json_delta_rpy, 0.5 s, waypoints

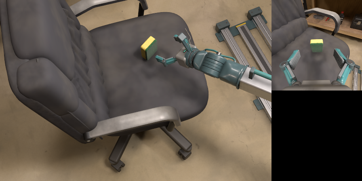R 848 572 703, 78 42 -46, 47 -88 0, 96. Camera 190 829 2002, 39 -6 -92, -37 -92 -9

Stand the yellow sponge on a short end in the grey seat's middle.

{"done": true}
